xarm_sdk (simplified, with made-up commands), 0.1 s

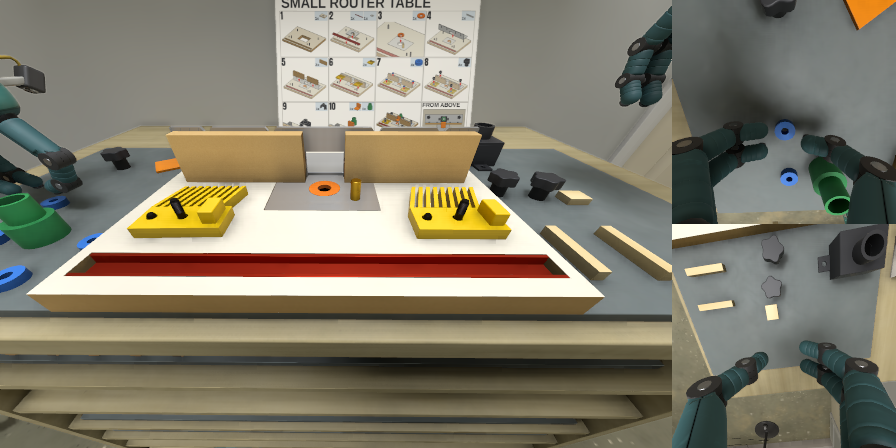R 470 -366 138, 0 0 -100, 100 -9 0, 34, tips 0 -26 145, 12 25 146, -12 25 147. L 441 374 33, 0 -1 -100, -10 -100 1, 31, tips 0 25 129, 12 -23 131, -12 -23 130. Base. Head 0 38. Camera 189 0 178, 79 0 -62, 0 -100 0
right.set_servo_cartesian([470.4, -366.3, 138.4, -179.9, -0.1, 84.8])
right.set_gripper_position(229)
right.move_thumb(0.0, -26.0, 145.0)
right.move_index(11.5, 24.8, 146.3)
right.move_middle(-11.5, 25.4, 146.6)
left.set_servo_cartesian([441.2, 374.1, 32.6, 179.7, 0.2, -5.7])
left.set_gripper_position(211)
left.move_thumb(0.0, 25.1, 129.4)
left.move_index(11.5, -23.2, 130.5)
left.move_middle(-11.5, -23.3, 130.2)
base.move(0.0, 0.0, 0.0)
head.move(-0.1, 38.1)

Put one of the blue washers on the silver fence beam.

right.set_servo_cartesian([470.3, -366.1, 138.5, -179.9, -0.1, 84.8])
right.set_gripper_position(228)
right.move_thumb(0.0, -25.8, 145.0)
right.move_index(11.5, 24.6, 146.3)
right.move_middle(-11.5, 25.6, 146.4)
left.set_servo_cartesian([441.2, 373.4, 17.8, 179.7, -0.1, -5.4])
left.set_gripper_position(213)
left.move_thumb(0.0, 25.0, 129.4)
left.move_index(11.5, -23.3, 130.4)
left.move_middle(-11.5, -23.6, 129.9)
base.move(-0.1, 0.1, 0.0)
